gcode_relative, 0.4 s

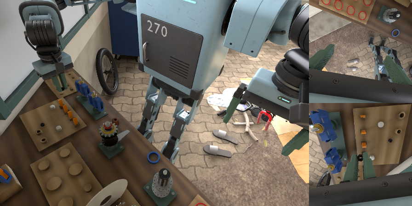R 407 -239 974, 0 0 -100, 100 2 0, 12. L 307 380 1149, 0 0 -100, 0 -100 0, 110. Base. Camera 626 336 1427, -60 -40 -69, -62 78 8

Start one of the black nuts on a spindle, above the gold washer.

T1 G91 G1 X-35.6 Y-12.9 Z10.5 A-0.1 B-0.5 C41.3 S0.4
